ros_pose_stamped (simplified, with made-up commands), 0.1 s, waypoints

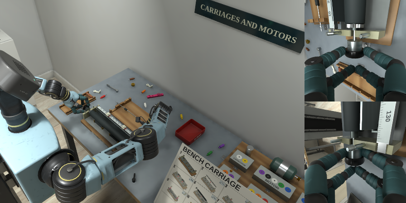R 439 -90 72, -70 9 -71, 71 0 -70, 22, tips 19 -20 131, 19 18 131, -19 7 127, -19 -7 127. L 428 315 76, 57 -9 -82, -82 0 -57, 28, tips 19 21 130, 19 -24 132, -19 -7 126, -19 7 126. Base. Camera -60 -666 1039, 54 52 -66, 71 -71 3
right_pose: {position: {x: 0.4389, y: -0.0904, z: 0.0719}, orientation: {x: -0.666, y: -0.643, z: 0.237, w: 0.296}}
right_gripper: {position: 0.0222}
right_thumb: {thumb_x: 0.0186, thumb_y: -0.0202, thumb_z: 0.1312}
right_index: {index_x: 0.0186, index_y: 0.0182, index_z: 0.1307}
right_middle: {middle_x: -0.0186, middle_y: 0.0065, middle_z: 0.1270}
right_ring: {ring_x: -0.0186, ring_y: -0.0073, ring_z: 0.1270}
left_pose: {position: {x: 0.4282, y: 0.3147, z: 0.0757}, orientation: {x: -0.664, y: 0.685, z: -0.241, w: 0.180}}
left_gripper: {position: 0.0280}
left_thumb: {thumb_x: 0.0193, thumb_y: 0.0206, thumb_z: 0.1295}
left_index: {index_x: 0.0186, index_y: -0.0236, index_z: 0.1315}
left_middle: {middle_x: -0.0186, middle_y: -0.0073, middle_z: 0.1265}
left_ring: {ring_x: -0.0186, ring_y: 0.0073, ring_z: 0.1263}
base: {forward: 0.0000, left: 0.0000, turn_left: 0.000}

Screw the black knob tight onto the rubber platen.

right_pose: {position: {x: 0.4389, y: -0.0899, z: 0.0714}, orientation: {x: -0.679, y: -0.658, z: 0.200, w: 0.256}}
right_gripper: {position: 0.0334}
right_thumb: {thumb_x: 0.0185, thumb_y: -0.0262, thumb_z: 0.1313}
right_index: {index_x: 0.0186, index_y: 0.0253, index_z: 0.1308}
right_middle: {middle_x: -0.0186, middle_y: 0.0184, middle_z: 0.1290}
right_ring: {ring_x: -0.0186, ring_y: -0.0181, ring_z: 0.1290}
left_pose: {position: {x: 0.4302, y: 0.3155, z: 0.0743}, orientation: {x: -0.678, y: 0.692, z: -0.203, w: 0.142}}
left_gripper: {position: 0.0130}
left_thumb: {thumb_x: 0.0181, thumb_y: 0.0112, thumb_z: 0.1270}
left_index: {index_x: 0.0156, index_y: -0.0056, index_z: 0.1255}
left_middle: {middle_x: -0.0186, middle_y: -0.0063, middle_z: 0.1257}
left_ring: {ring_x: -0.0186, ring_y: 0.0063, ring_z: 0.1255}
base: {forward: -0.0001, left: 0.0000, turn_left: 0.000}
